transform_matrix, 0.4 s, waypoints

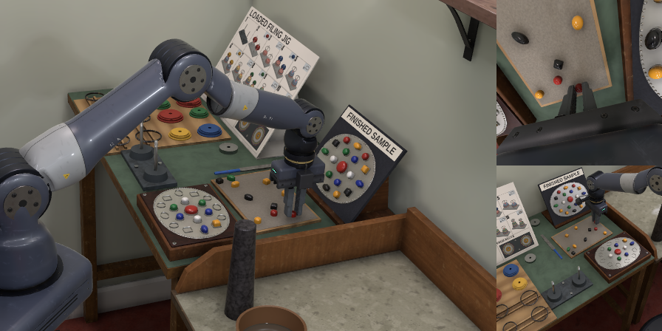R 577 -352 31, 0 0 -100, 72 -69 -1, 14. Camera -943 -818 972, 83 32 -47, 39 -92 7
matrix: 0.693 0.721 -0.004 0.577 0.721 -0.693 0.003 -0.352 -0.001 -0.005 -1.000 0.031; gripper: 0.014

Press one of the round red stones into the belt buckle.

matrix: 0.693 0.721 -0.005 0.542 0.721 -0.693 0.003 -0.315 -0.001 -0.006 -1.000 0.064; gripper: 0.000
